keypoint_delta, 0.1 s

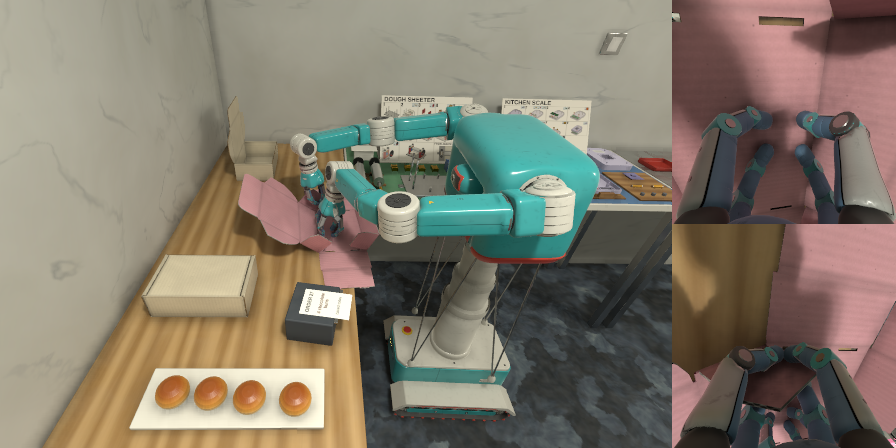R -47 648 1037, 21 98 3, 85 -17 -49, 4, tips 0 -10 123, 9 0 123, 0 8 123, -7 0 123. L -8 675 898, -15 99 -1, -60 -10 -79, 34, tips 0 25 123, 24 0 123, 0 -23 123, -25 0 123. Base. Camera 692, 2 59 81, 100 -3 0

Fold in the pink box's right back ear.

R499500500504500498496502502t500525480i466500468m500465467r534500467 L503513500491498488509501511t500500500i513500505m500485503r500500501 B500500500
